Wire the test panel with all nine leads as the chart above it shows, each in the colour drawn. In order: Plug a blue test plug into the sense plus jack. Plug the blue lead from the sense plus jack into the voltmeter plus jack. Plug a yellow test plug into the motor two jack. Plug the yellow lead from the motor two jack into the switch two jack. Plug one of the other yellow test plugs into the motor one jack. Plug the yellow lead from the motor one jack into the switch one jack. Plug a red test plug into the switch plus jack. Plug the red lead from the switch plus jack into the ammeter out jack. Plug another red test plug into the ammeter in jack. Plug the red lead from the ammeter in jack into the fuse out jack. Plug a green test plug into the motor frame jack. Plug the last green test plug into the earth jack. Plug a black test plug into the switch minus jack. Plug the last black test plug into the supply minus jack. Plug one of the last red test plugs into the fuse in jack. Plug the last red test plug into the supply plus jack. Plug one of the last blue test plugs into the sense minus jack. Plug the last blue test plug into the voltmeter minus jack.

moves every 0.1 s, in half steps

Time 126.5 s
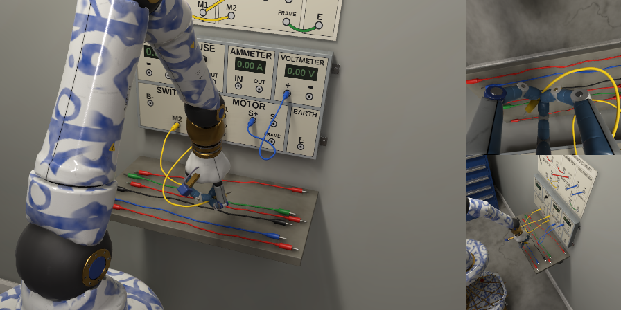C529 R491642451505597522442484580003t500486632i502502633m490506632e467520385

R419484527502462490500
R422484528501462488500
R422482528501462488500
R426482530502462490500m503498498
R439486539504464489500
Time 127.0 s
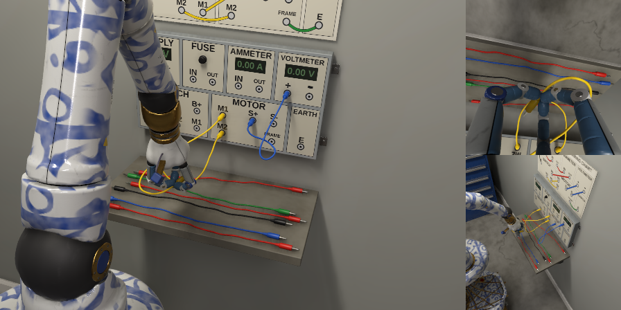C529 R471637458506596526417491555003t500486632i502502633m490506632e459519384

R460490554505468488500e478508522
R485494574509472487500e486516538
R507494590511476486500
R524498598512482488500i495496496
R530502597513486489500t500504498i494496495m504497497
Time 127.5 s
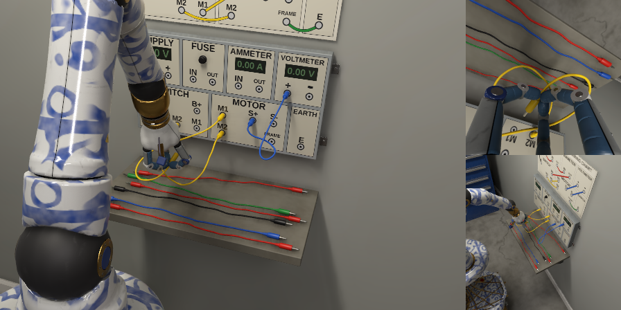C529 R468636478510594534405499533003t500486632i502502633m490506632e457523395

R530504588510490493500t500505497m505497496
R527506576506494495500i493495494m506496496
R523508564t500506496i492495493m507496495
R520508555
R515506539i491495493
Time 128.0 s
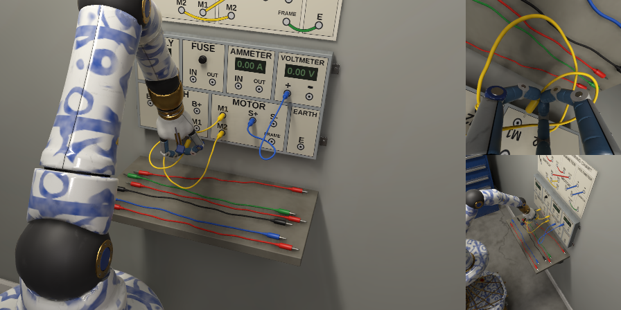C529 R474637496512592538404501527002t500487632i502502633m491506631e461532407

R510502524t500505497i493495494m505496496
R504500512t500503498i495497496m503498498
Rt500503499i496497497m502498499
hold
hold
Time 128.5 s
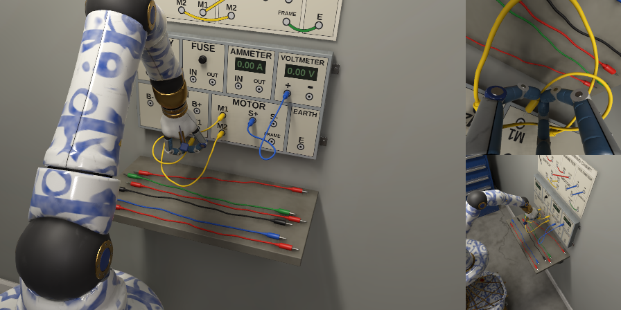C529 R475638501512591539404501528002t500486633i502502633m490506632e462534409

hold
Rm503498498
hold
R501496502
R503492505499498498500
R504490509
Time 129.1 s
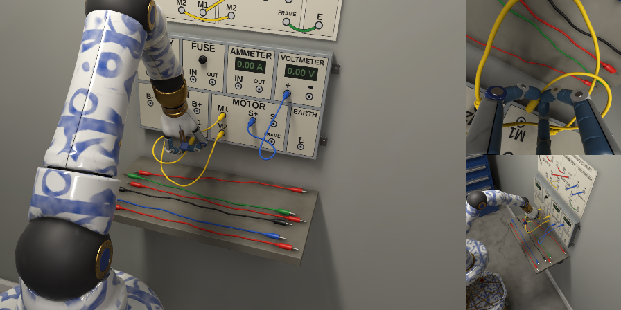C529 R476637501512591539404502527002t500486633i502502633m490506632e462534409

R504488513499498498500
R503490514
R503494510500498500500
R501498506
hold
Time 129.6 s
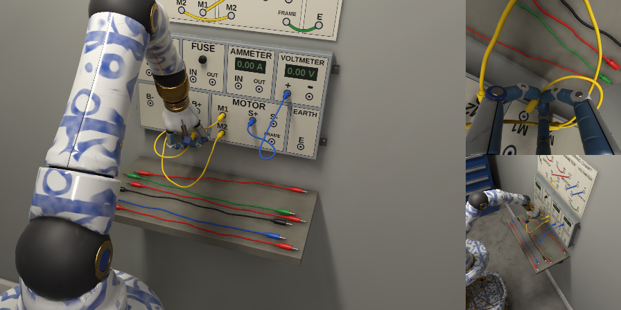C529 R476636504512592538403502526002t500486633i502502633m490506632e462535410

hold
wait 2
R501500502
R502500504
R504500507
R504500507
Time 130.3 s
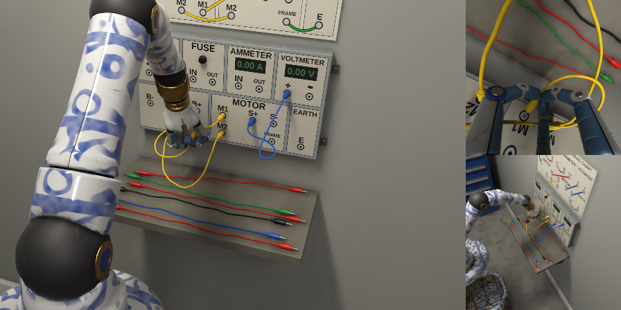C529 R476636505512591538403502526002t500486633i502502633m490506632e463536411

R502502508
R501502506
R499500507
R501500506
R500500500i495497496
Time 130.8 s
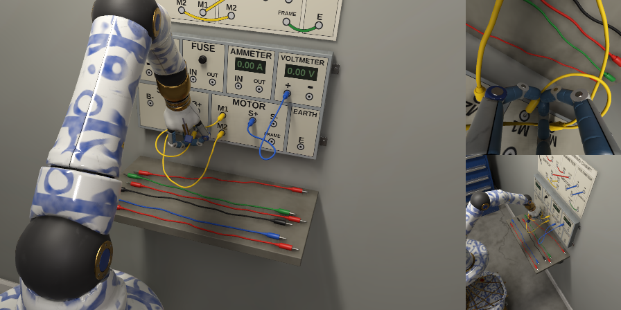C529 R477636507512592538403502526002t500486633i502502633m490506632e463537412

Rt500504498i495496496m504497498
hold
hold
Ri494496496m504497497
hold
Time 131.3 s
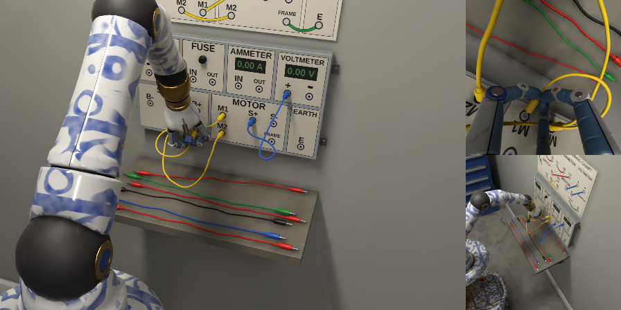C529 R477636506512591539403502526002t500486633i502502633m491506632e463537412

Ri495497496m503498498
R499496498504500498500
R501492497508500498500
R501488497512500496500
R501486497515500495500
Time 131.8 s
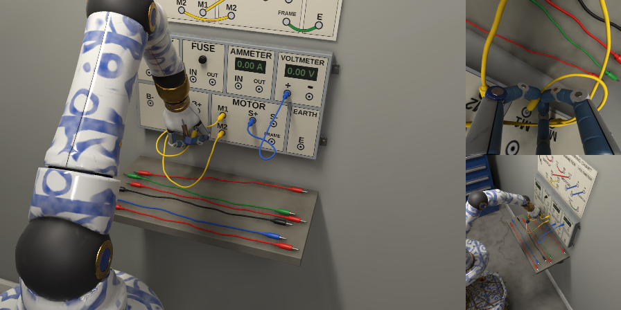C529 R477635506514589543403502526002t500486633i502502634m490506632e462535410

R499482498517500494500
R499482498517500494500
R500484500513500496500i494496495m505497497
R499490503510500497500t500505497i493495494m505496496
R502494504506500499500i492495494m506496496
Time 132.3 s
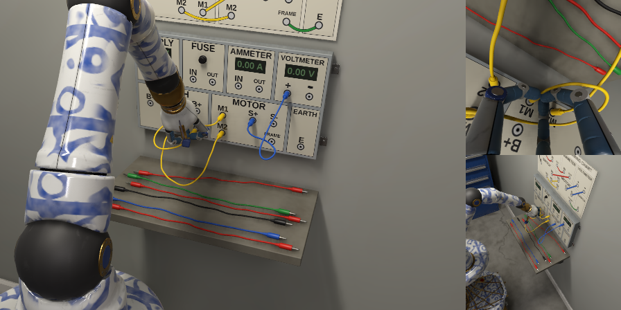C529 R477631506517582554404503526002t500487633i502502633m491506632e457531406

Rt500506497i491495493m507496495
Rt500507496i491494492m507495494
hold
hold
R502500508
R505500515
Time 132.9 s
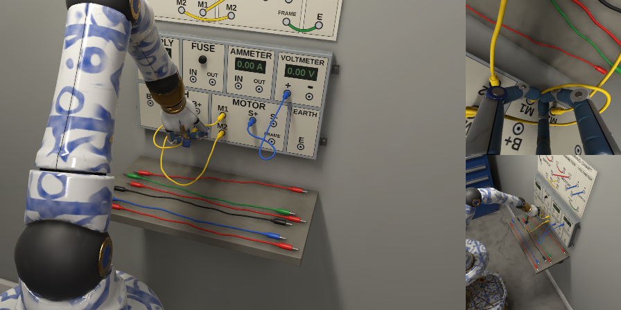C529 R477630506517582555404503526001t500487632i502501633m491505632e457531406

R505500520
R505502515
R505500515
R505502515
hold
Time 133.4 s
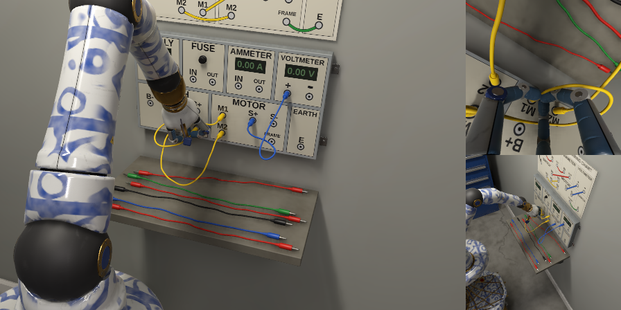C529 R477630508517582555404503526001t500487632i502501633m492506631e457532407

hold
hold
hold
R504502513
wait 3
R504500516
hold
R501500515
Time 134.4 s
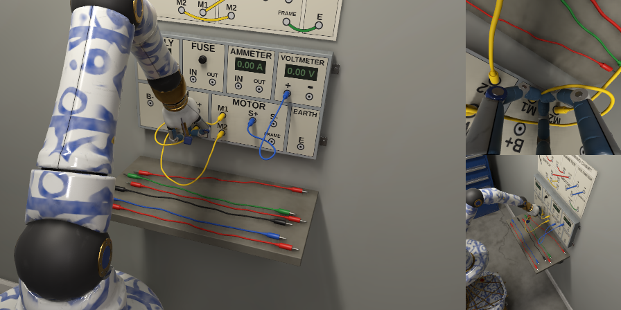C529 R477630509517582555404503526001t500488632i502501632m492505631e457532408

hold
R501500511
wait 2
R504502512
hold
R502500513
R503500514
hold
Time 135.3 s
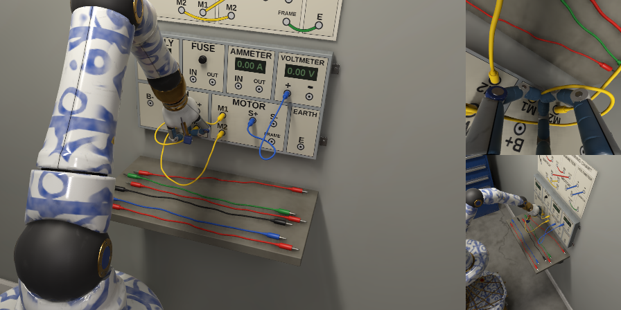C529 R477630509518582555404503527001t500487632i502501632m492505631e458532408

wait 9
R504502516
hold
R503502514
hold
hold
hold
hold
hold
hold
R501500511t500504498i495497495m504497497
R501498506t500499500i504502499m498501500
R500494500500500500500t500494501i513507500m493504501
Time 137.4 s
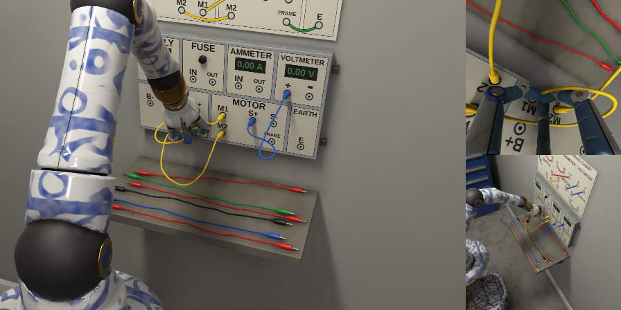C529 R477630509518582555404503527001t500487631i502502632m491505631e457532408

R496484493t500493502i515508501m493504502
R493478481t500493502i513507501m494503501
R491472469i506503501
R489468461
R485468452
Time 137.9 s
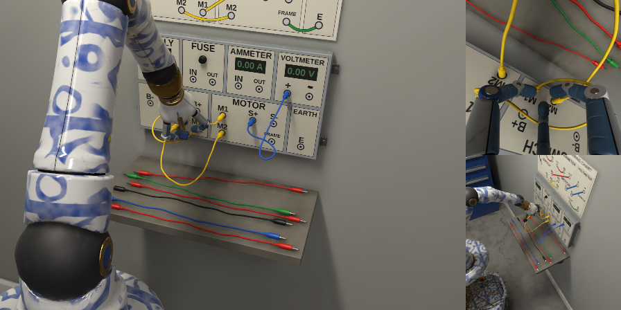C529 R476625505518582555404503527023t500480633i517510633m484509632e456527401

R482472446t500501500
R482478446
R484486450
R488490463
R493494477
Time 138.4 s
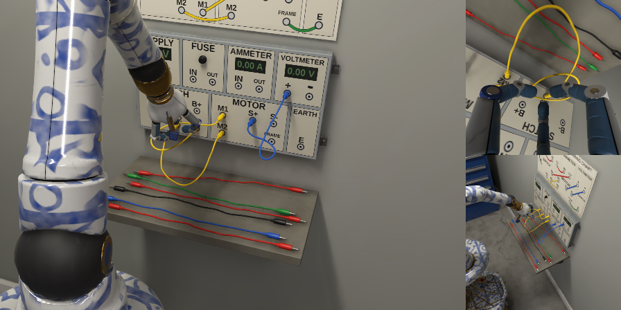C529 R471618491518581555404503527023t500480633i517510633m484510632e453520389

R497498490
hold
hold
R500500500
R499500498
R499502489496502502500
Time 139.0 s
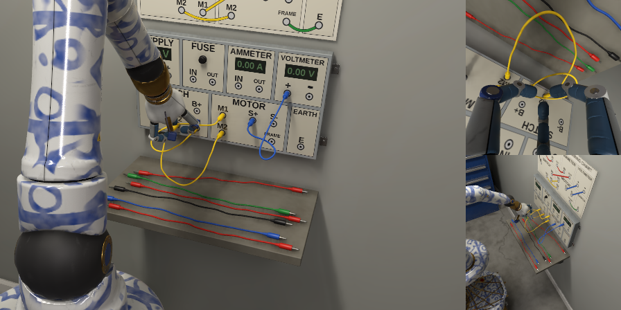C529 R471618489518582555404503527023t500480633i517510633m484510632e453520388

R502504477493502504500
R504508458487506506500
R504512440480508510500
R504518418473510513500
R507522405470512515500
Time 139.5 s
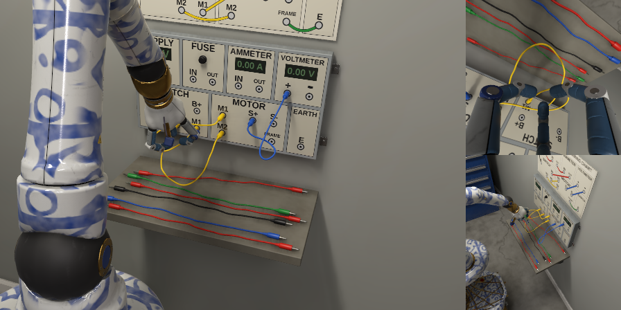C529 R472621476515589542405500532023t500480633i517510633m483510632e455518383

R514524402468514516500
R524526405470514515500
R542528414476516514500
R560528428481516512500
R578530441487518509500
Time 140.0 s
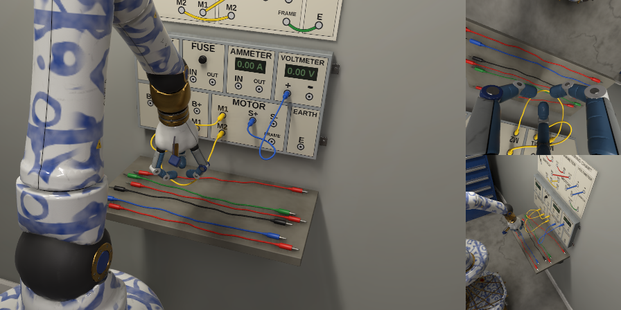C529 R480628453507598520411497545023t500480633i517510633m483510632e459516377

R592530452492518506500
R601530456496518504500
R604530457496518502500
R607530460496518502500
R607528460497518504500
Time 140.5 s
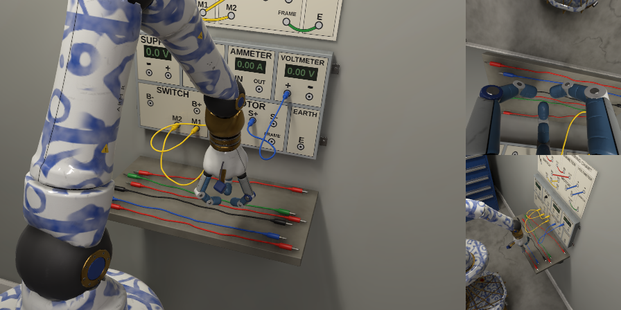C529 R503635442505599515418495557023t500480633i517510633m483510632e469519381

R605528459497518504500
R603528460498520501500
R601528470498518501500
R597528483499518503500
R585524509499516503500
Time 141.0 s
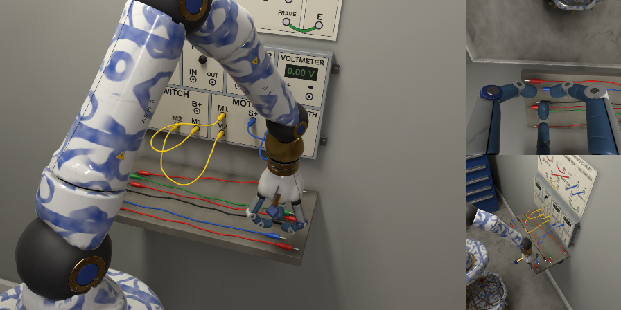C529 R532644432503599512430494571023t500480633i517510633m483510632e484526386

R576520536498514501500
R564518566500512500500e535550556
R554518587500510500500
R544516599502508499500
R537514602502508499500
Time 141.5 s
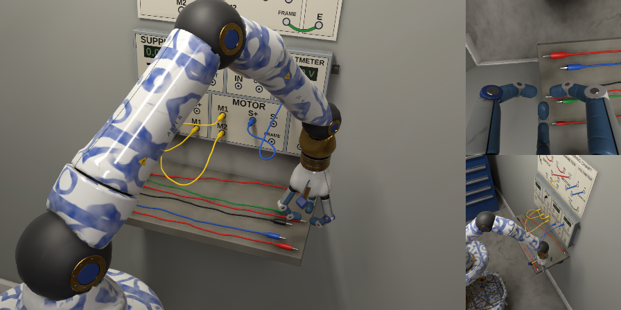C529 R548649449503599511438493578023t500480633i517510633m483510632e494540400

R526510601502506499500
R513510598502504499500
R502508584
R494506568
R492502546
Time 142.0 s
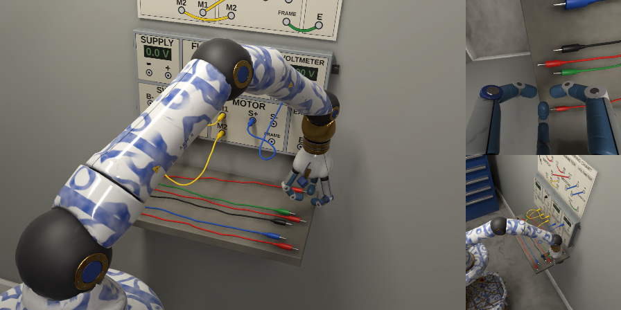C529 R552652472503599511440493580023t500480633i517510633m483510632e497555412

R492502529502502499500
R495500513
R498500505502500499500
hold
R500498500
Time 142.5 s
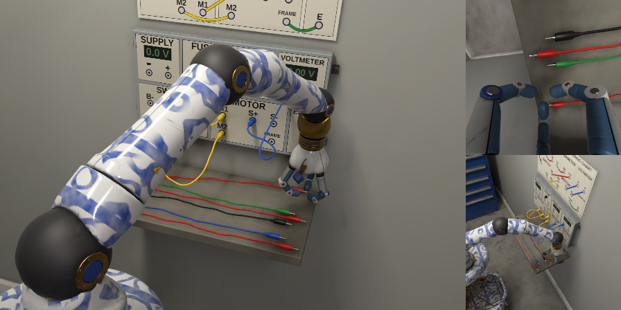C529 R551652475504599511441493580023t500480633i517510633m483510632e497557414

hold
hold
hold
R500498500
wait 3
Rm501499502
Rm495503503
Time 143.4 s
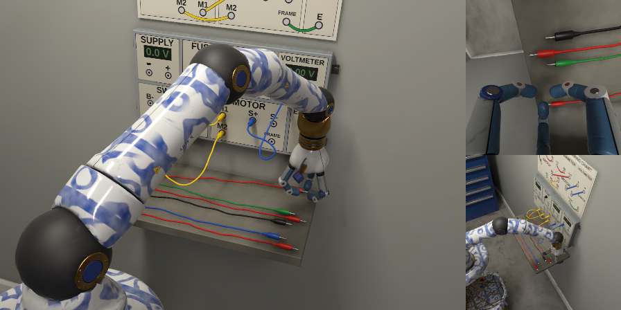C529 R551651476504599512441493580023t500480633i517510633m484510633e497557413

hold
Rm495503503
Rm494503503
Rm494503503
Rm494503502
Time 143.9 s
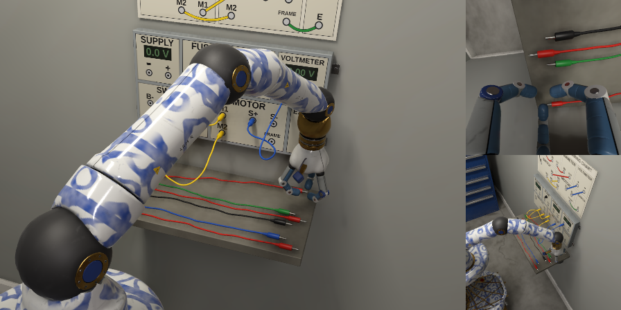C529 R551652476504599512441493580029t500480633i517510633m476514637e497557413

Rm494504502
Rm494504502
Rm494504502
Rm494503502
Rm494503502
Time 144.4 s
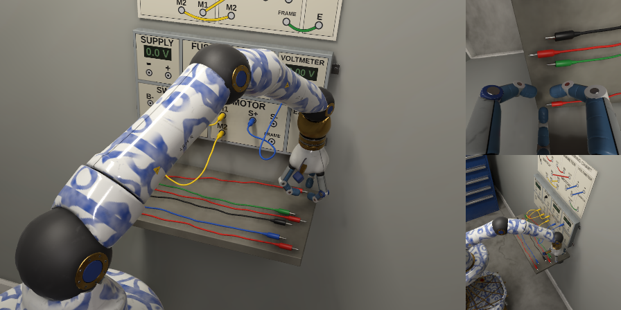C529 R551652476504599512441493580036t500480633i517510633m466519641e497557413

Rm494504501
R496502502m494504501
R494504505m494503501
R488506508m496502501
R485506510502500499500m497502501
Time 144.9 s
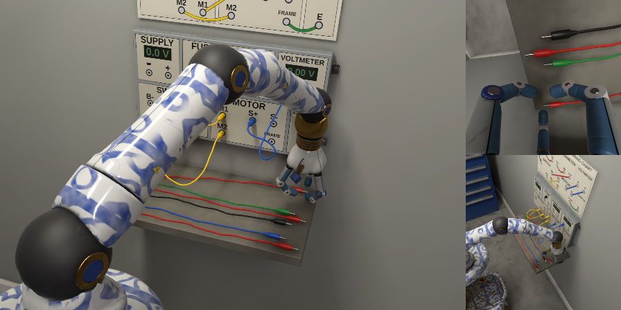C529 R549653477504599512441493580042t500480633i517510633m459524643e496557414

R481508512m497502501
R481508512
R484510512502500499500m498501501
R482510513m498501501
R481508512m498501501
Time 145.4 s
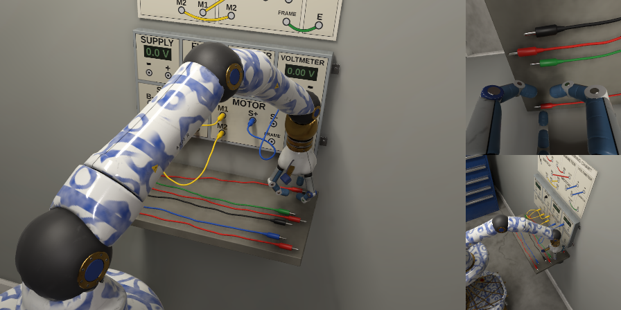C529 R545655480505599513441492580044t500480633i517510633m456526644e494557415

R481508512502500499500m498501501
R483510511m498501501
R481510512503500501500m498501501
R486508512m498501501
R490506512m498501501
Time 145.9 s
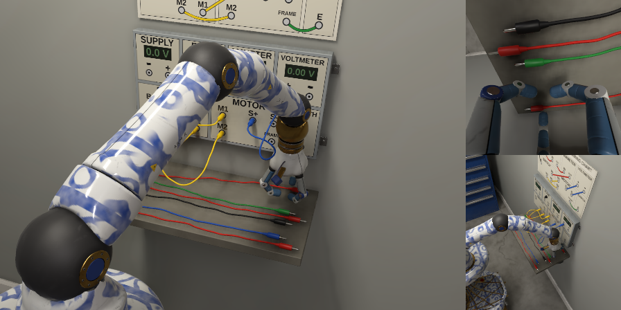C529 R540657483505599515441491580047t500480633i517510633m452528645e492557417

R496508511m497501501
R501508511m497502501
R503506510
R503506510m497502501
R503508510m498501500
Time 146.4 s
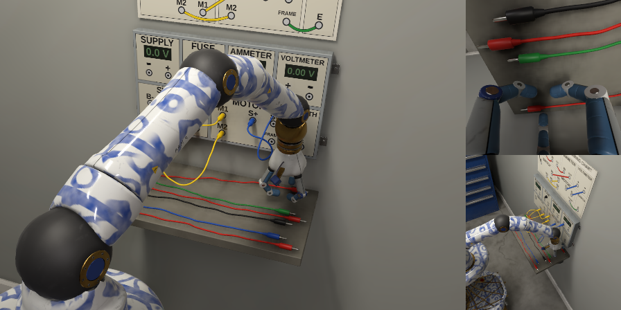C529 R540659486504599514440491580050t500481633i517510633m448530647e492560419

R503512505
R501514502
R499514498
R497510490498500501500
R496502482494500501500
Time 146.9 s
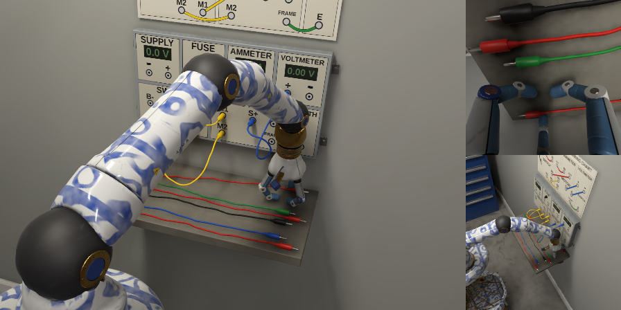C529 R540663485504599513441492580051t500480633i517510633m447531647e493562419

R493494477490500503500
R491492473487500504500
R489494470487500504500
R489496470490500503500
R488496468492500502500
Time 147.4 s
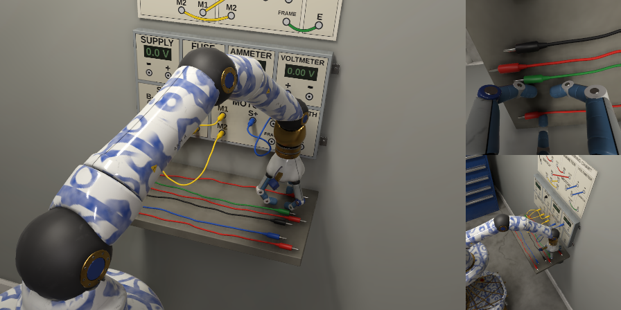C529 R538661477502600504441498581051t500480633i517510633m446531646e492560419

R489496470493500504500
R489498470
R491500469
R492500475
R494500483
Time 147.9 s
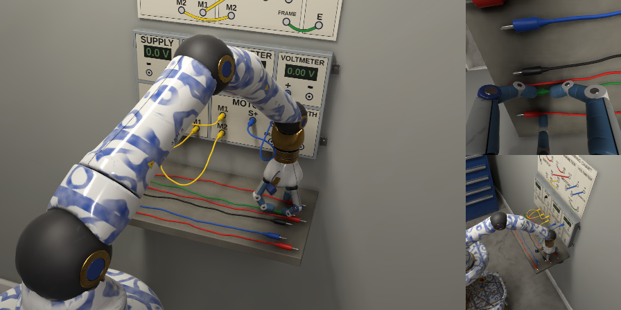C529 R535661470500600502441499581052t500480633i517510633m446531646e491554416

R498500492
hold
hold
Rm502499501
Rt500489500m503498500
R500496500t500493500m508495500
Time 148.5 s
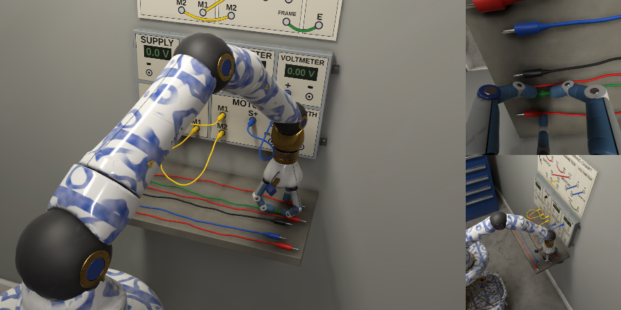C529 R535661470500600502441499581052t500480633i517510633m446531647e491554415

R500492500t500499499m510494500e491498504
R500486500m511494500e490496503
R500482500499502498500m511494499e494494501
R503480501500506500500t500501500m511494495
R504480504498508501500t500489504m510494491
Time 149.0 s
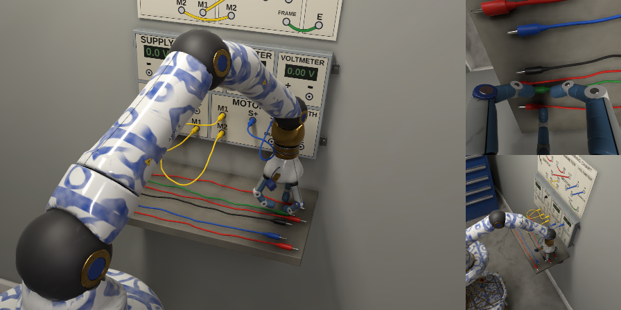C529 R535658470501600501442499581043t500477632i517510633m461523646e489552415

R507484505498512501500t500488504m511494488
R510488506498516501500m509494491
R513494507499520503500m509495495
R514496511499524503500m508495498
R514500511499524503500
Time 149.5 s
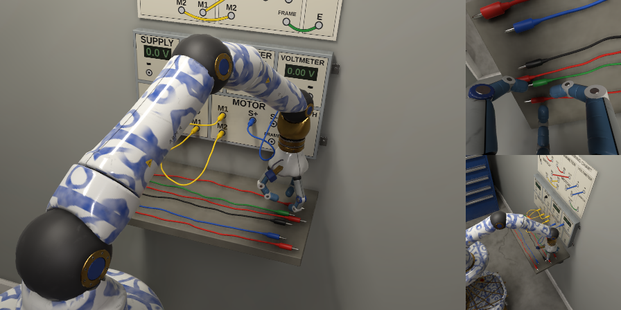C529 R538654471499600500454499589039t500465636i517510633m476514633e490555417

R513500509499524503500m505497500
R513498509499524503500t500501499i499500499m501500499
R514498511498524501500t500505496i496498498m503499498
R514498511498522501500t500504497i499500500m502499500
R513500509499522503500t500508498
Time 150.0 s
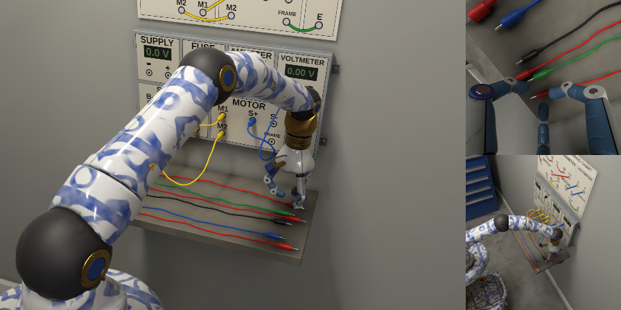C529 R542654474497600499476500597030t500469633i515509632m482511632e492560419

R513500509499524503500t500510499m501499501
R513500509499524503500
R514498511499524503500t500506500i501500500
R514498511499522503500t500500499i499499499m502499499
R513498509499522503500t500502498i496497497m505497497
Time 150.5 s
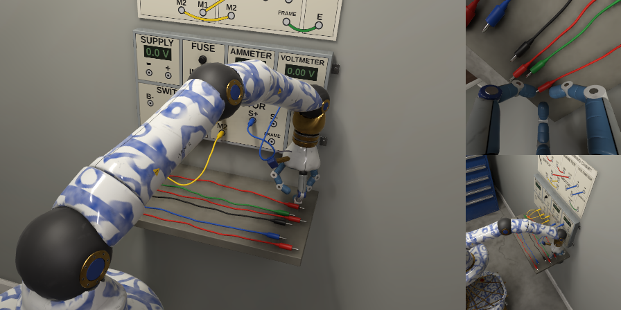C529 R545654477495600499497501600023t500479633i516509632m483510632e495567420

R513500509498524501500t500501500i499500500m501500500
R515500508498524501500t500503500i498499499m502499499
R513498509499522503500t500501501i503502502m497501502
R511498508501518502500m498501501
R510500506500514500500
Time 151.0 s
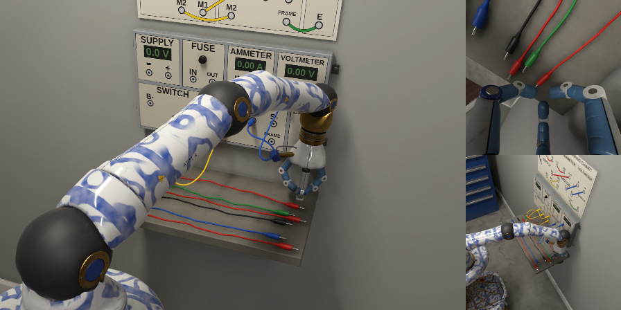C529 R548654479493600499517503599021t500481632i515509632m484509632e499575421

R507500505500510500500
R504500503501508502500
hold
hold
hold
